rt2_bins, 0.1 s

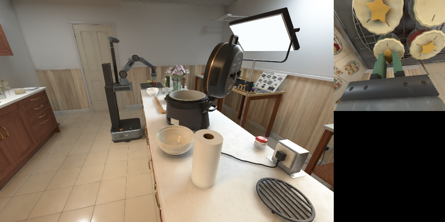R 559 124 99, 0 0 -100, -100 -1 0, 18. Base. Camera 204 -2320 545, 21 89 -40, 97 -24 -1

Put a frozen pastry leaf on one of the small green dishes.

0 128 128 126 128 128 128 173 128 128 128
